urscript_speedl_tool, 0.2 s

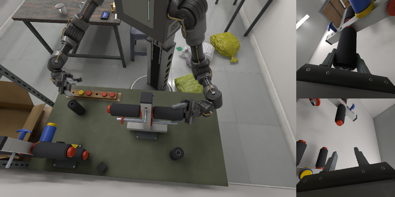R -375 591 350, 68 -39 -62, 28 -64 71, 52. L 116 583 220, -85 -43 -31, -5 65 -76, 57. Base. Camera 884, 0 89 45, 100 0 0

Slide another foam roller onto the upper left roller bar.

speedl(in_tool([0.000, 0.000, 0.000, 0.00, 0.00, 0.00]), a=5) # right
rq_move(134) # right
speedl(in_tool([-0.001, 0.000, 0.002, 0.00, 0.00, 0.00]), a=5) # left
rq_move(146) # left
set_base([0.000, 0.000, 0.00])
